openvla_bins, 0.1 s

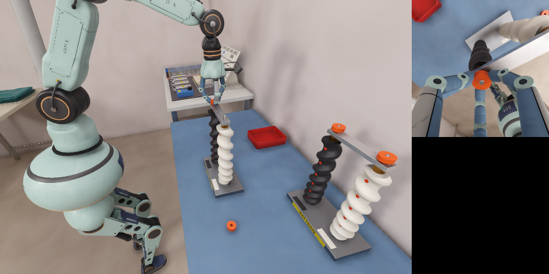R 32 -142 714, 6 83 55, -76 40 -52, 23, tips 0 -19 145, 19 12 146, -16 8 145. Base. Camera 619, -7 -83 -56

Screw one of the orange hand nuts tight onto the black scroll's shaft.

128 128 128 128 126 127 15 127 122 132 138 131 135 121 133 134 128 128 128
